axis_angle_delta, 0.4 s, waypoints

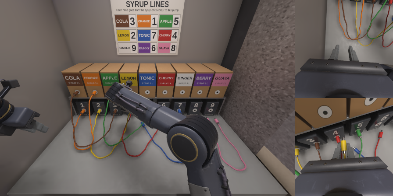R 592 93 131, 63 -14 -77, -22 -98 0, 17. L 342 387 217, 43 0 -90, 0 -100 0, 30. Base. Head 0 31. Camera 62 2 515, 86 0 -52, 0 -100 0

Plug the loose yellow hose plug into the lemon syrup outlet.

right position: 2.6 1.5 6.2; rotation: -0.02 -0.01 1.00 12.2; gripper: 0.0
left position: 0.0 0.0 0.0
base: 0.0 0.0 0.0
head: -0.1 0.1
